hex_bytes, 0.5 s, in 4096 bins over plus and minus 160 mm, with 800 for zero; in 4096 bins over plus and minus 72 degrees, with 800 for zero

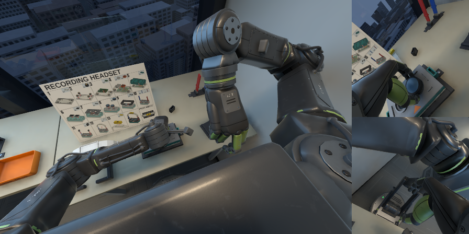R 121 310 144, 0 100 -1, 34 -1 -94, 62, tips 15 8 124, 23 85 125, 6 85 125, -10 40 66, -21 39 60. L -52 548 260, 0 100 0, 10 0 -100, 46, tips 15 -12 124, 24 -74 125, 6 -74 125, -10 -41 65, -22 -39 60. Base. Head -20 58. Camera 623, 0 85 53, 100 0 0

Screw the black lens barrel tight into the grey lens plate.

8048018018008008005AD80080080080080080080080080080080080080080080081380980C7F7801B26B4980A7337E77F68347F57FF8417E98008007D880B7FC7EC800800800800800
